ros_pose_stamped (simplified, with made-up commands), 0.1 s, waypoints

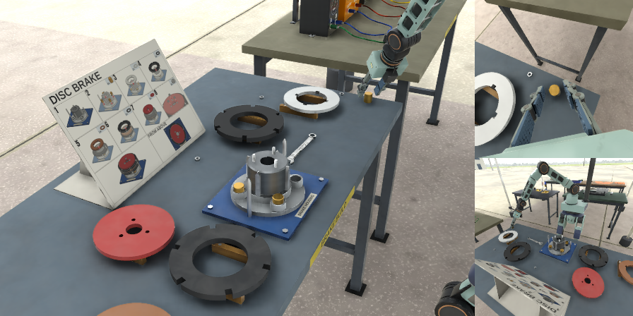R 517 -506 44, 37 -44 -82, -77 -64 0, 45. Base. Camera 147 1016 758, 42 -74 -53, -88 -48 -3
pose: {position: {x: 0.5166, y: -0.5060, z: 0.0439}, orientation: {x: 0.863, y: -0.404, z: 0.274, w: 0.128}}
gripper: {position: 0.0454}
base: {forward: 0.0000, left: 0.0000, turn_left: 0.000}

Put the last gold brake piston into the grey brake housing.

pose: {position: {x: 0.5167, y: -0.5057, z: 0.0443}, orientation: {x: 0.864, y: -0.404, z: 0.274, w: 0.128}}
base: {forward: 0.0000, left: 0.0002, turn_left: 0.000}
